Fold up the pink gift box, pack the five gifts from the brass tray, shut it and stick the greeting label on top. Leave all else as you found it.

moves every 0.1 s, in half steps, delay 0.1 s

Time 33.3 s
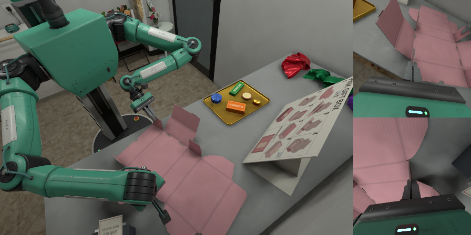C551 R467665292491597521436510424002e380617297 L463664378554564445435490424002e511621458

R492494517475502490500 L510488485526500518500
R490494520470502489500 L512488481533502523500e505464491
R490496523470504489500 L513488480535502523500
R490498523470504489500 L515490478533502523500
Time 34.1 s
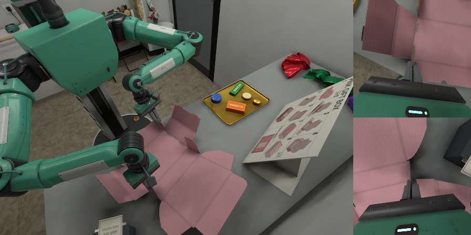C551 R464664298504598480431488428003e370616293 L468661372531593479433506426003e512610452

R489508527477510487500 L516498477529504528500e493496477
R487510526489506489500 L517502478525500530500e492500478
R484514523499504489500 L517502478522498530500e490506477
R483518522504504488500 L519506479514498524500
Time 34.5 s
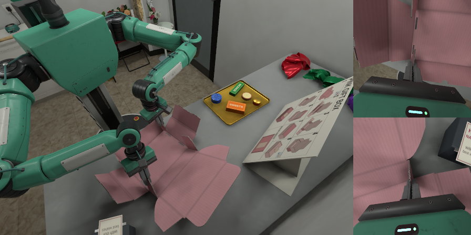C551 R462664301512590458424481438003e368617293 L472661367508600505428509431003e510609446

R481522524504504488500 L521512476505500517500
R483526525503502487500 L523516475498500509506
R485530522504502485506 L523520475495498506500
R487532520507500485500 L521524476492498504500
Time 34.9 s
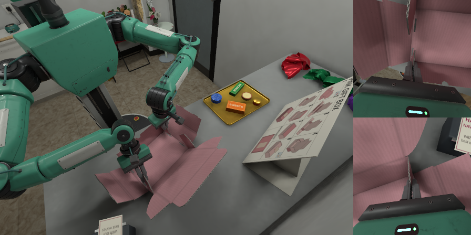C551 R458666305519587454420486441003e363620292 L476663364494599515426505433004e509611443

R488534519507500485500 L519526479492498504500
R489540517508500486500 L512524484493498502500
R493542515511498489500 L506518489
R496534512511498493500 L502512494
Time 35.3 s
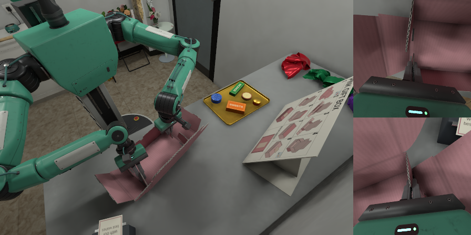C551 R455671308527585454418495443004e357624292 L480667360490599511426500433004e508614443

R499526507
R501520506
R501522506
hold
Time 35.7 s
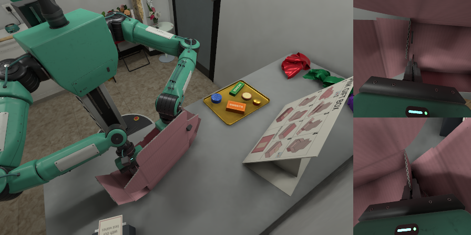C551 R454675309529585457418498443003e355626292 L481668359491599511426500433003e508614443

hold
R500518503
hold
L497504500498498499515
L497500500498498499509
